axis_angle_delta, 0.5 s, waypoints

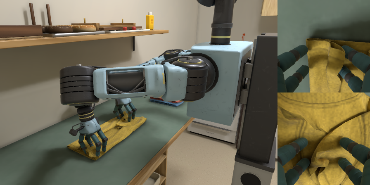R 512 -75 830, -17 0 -99, -98 -2 17, 47, tips 19 -32 131, 19 32 131, -19 32 131, -19 -32 131. L 447 230 825, -21 0 -98, 98 1 -21, 47, tips 18 32 131, 19 -32 131, -19 -32 131, -19 32 131. Base. Camera -106 747 1315, 52 -80 -32, -84 -54 -1

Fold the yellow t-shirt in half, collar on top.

right position: 1.2 0.1 0.8; gripper: 4.6; thumb: 0.0 0.0 0.0; index: 0.0 0.1 0.0; middle: 0.0 0.0 0.0; ring: 0.0 -0.1 0.0
left position: 0.9 0.0 0.7; gripper: 4.7; thumb: 0.0 0.0 0.0; index: 0.0 0.0 0.0; middle: 0.0 0.0 0.0; ring: 0.0 -0.1 0.0
base: 0.0 0.0 0.0
